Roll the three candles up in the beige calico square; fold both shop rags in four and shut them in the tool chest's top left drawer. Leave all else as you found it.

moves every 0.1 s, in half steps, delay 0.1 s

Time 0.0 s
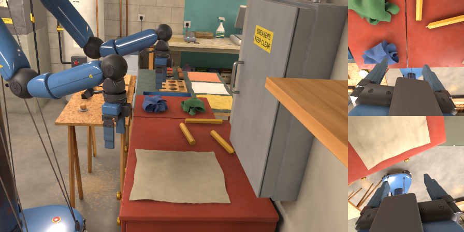C524 R460624471500600500485500401094e386588491 L490617596500600500485500401094e414581604

hold
B501499501
B504496502
R500500500 B508491504
L501500498 B512486506
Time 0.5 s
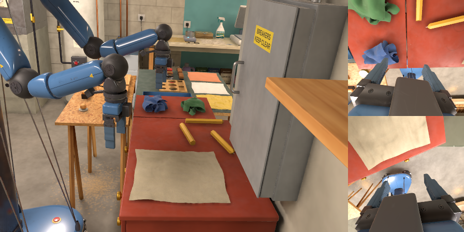C524 R461623471500600500485500401094e387588491 L491617596500600500485500401094e414581603

B516482508
B519478510
B522474511
B525472513
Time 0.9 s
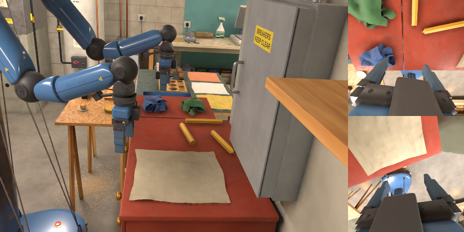C524 R471624464500600500488500401094e396588481 L497617589500600500489500401094e420581594

B528470514
B529468515
B530465516
B531464516
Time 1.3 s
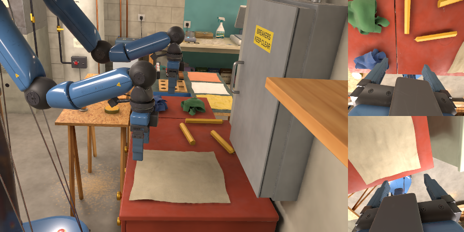C524 R486623455500600500493500400094e410588468 L506617581500600500493500400094e429581582

B533464516
B533464516
B532464517
B530466516
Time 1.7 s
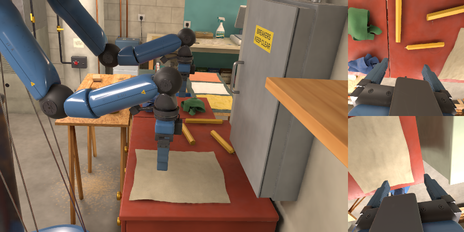C524 R503624444500600500498500400094e427588454 L517617571500600500498500400094e440581569

B529468515
B527470514
B525472513
B522475512
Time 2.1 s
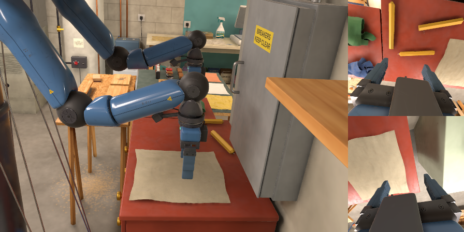C524 R517624438500600500502500400094e438588446 L525617565500600500502500400094e447581561

B519478510
B516482508
B512486506
B508491504
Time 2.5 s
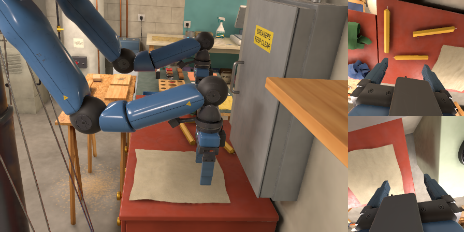C524 R527624433500600500505500400094e449588438 L532617561500600500505500400094e455581554

B504495502
hold
hold
hold
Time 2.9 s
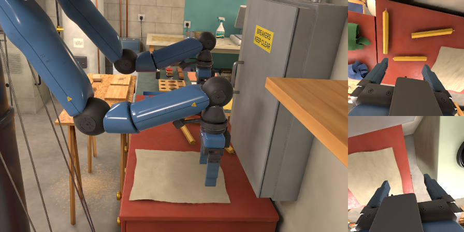C524 R529624432500600500505500400094e452588436 L533617560500600500506500400094e457581552

hold
hold
hold
L500502498500504500500
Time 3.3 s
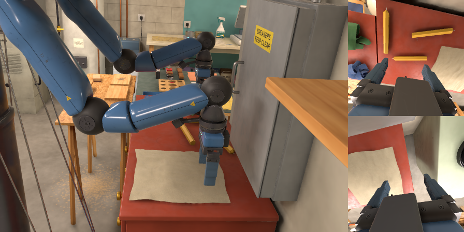C524 R528624432500600500505500400094e452588436 L533617560500600500506500400094e456581552

L498502498500508500497
L494506498500514500500
L492508499500522500494
L494512496500528500500
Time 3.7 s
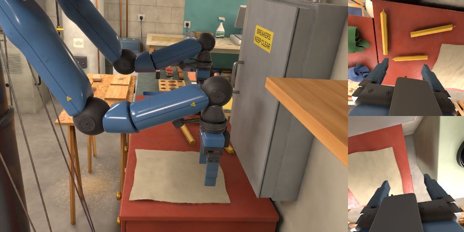C524 R528624432500600500505500400094e452588436 L532618560500600500497500400088e456581552

L494514495500530500500
L494514495500532500500
L494512495500532500495
L492514495500532500500
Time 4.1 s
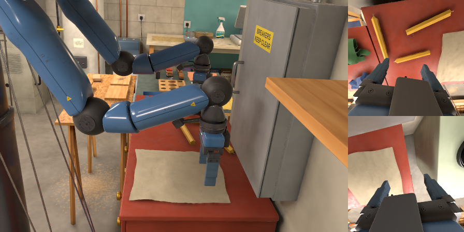C524 R528624432500600500505500400094e452588436 L531622558500600500471500404083e454583551

L492514497500532500497
L492514497500532500500
L494514495500532500497
L494514495500532500500
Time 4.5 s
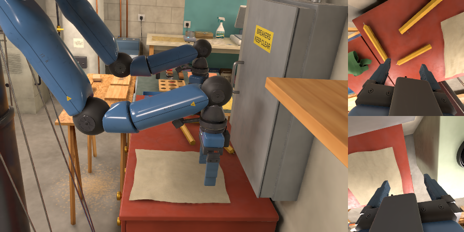C524 R528624432500600500505500400094e452588436 L529625557500600500448500415077e452584551

L494514495500532500500
L492514495500532500500
L492512497500532500495
L494512496500532500500
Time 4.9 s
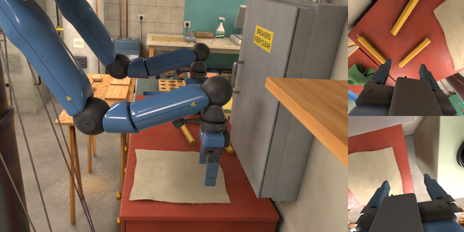C524 R528624432500600500505500400094e452588436 L527628556500600500428500430072e450586550

L494514496500532500497
L492514495500532500500
L492514495500532500497
L494514496500532500500
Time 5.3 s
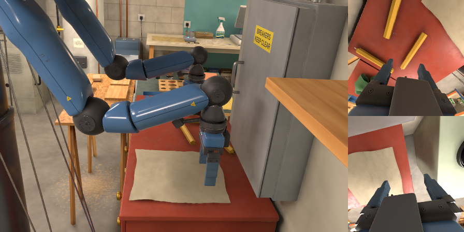C524 R528624432500600500505500400094e452588436 L526631555500600500415500447066e448587550

L494514496500532500497
L492514495500532500500
L492514495500532500500
L494512495500532500500
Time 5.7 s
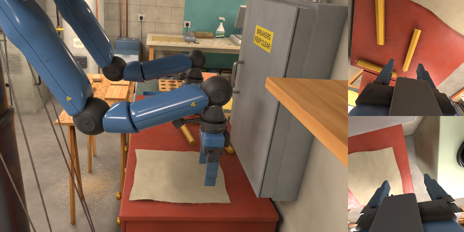C524 R528624432500600500505500400094e452588436 L524635554500600500404500473063e446588549

L494512495500532500495
L492514497500532500500
L492514497500530500500
L494512495500528500500
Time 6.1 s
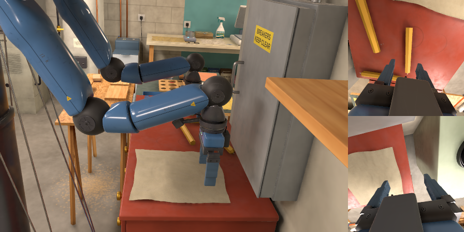C524 R528624432500600500505500400094e452588436 L523638553500600500400500497058e444589549

L496510496500524500497
L496508498500516500500
L496504498500510500500
hold
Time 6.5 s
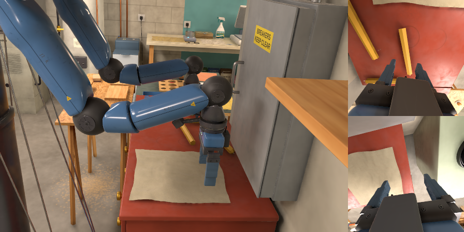C524 R528624432500600500505500400094e452588436 L522639553500600500401500511055e443590548

hold
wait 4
L498498502
hold
hold
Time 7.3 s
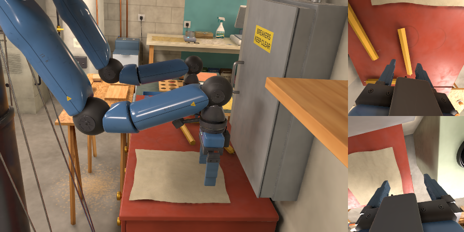C524 R528624432500600500505500400094e452588436 L522639553500600500401500511055e443590548

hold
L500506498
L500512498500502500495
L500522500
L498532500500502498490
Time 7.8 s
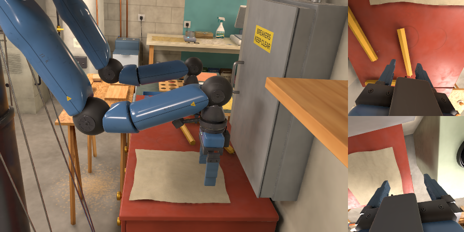C524 R528624432500600500505500400094e452588436 L522641553500600500401500512055e443590548

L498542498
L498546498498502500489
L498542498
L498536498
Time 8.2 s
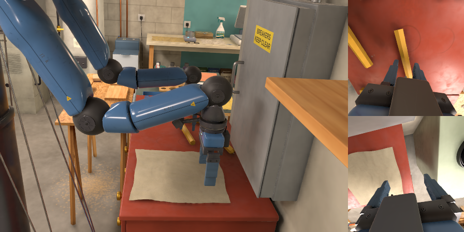C524 R528624432500600500505500400094e452588436 L521652553500600499401500514041e442590548

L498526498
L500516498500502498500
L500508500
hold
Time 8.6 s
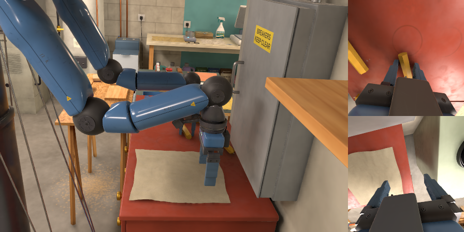C524 R528624432500600500505500400094e452588436 L521656552500600499401501514041e442590548

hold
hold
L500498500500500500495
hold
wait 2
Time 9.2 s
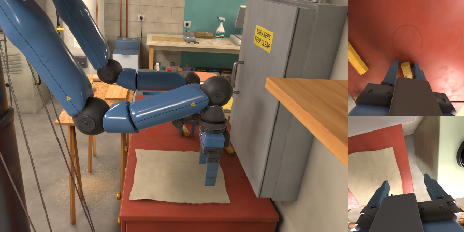C524 R528624432500600500505500400094e452588436 L521656552501600499401501514041e442590548

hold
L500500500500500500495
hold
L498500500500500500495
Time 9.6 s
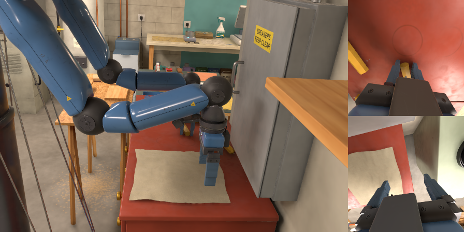C524 R528624432500600500505500400094e452588436 L521656552501600499401501514032e442590548

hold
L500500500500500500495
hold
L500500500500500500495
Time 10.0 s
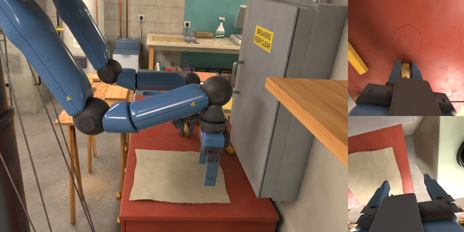C524 R528624432500600500505500400094e452588436 L521656552501600499401501514028e442590548

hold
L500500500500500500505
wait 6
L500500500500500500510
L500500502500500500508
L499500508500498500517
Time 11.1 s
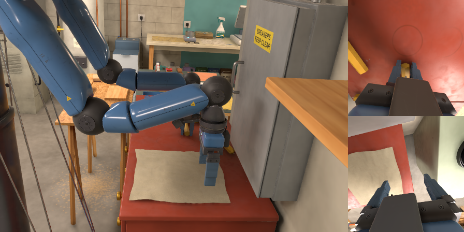C524 R528624432500600500505500400094e452588436 L521656552500600499401501514027e442590548

L497500518500496500500
L496500530502494500500
L497498540502490500500
L496498548500488500508
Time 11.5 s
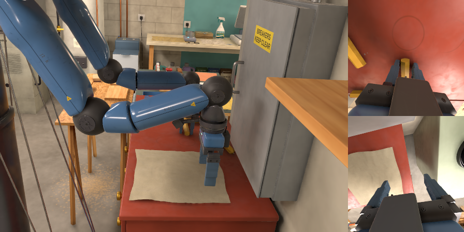C524 R528624432500600500505500400094e452588436 L521656559501600500400500509044e441590550

L496500552500488502500
L496500548500488502500
L498498544500488500500
L499498534500490500500
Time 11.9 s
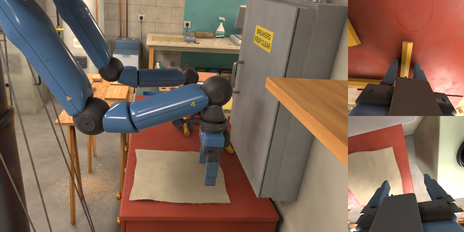C524 R528624432500600500505500400094e452588436 L520656568500600500400500500043e442590554

L498500522
L499500512502498500500
hold
L500498500
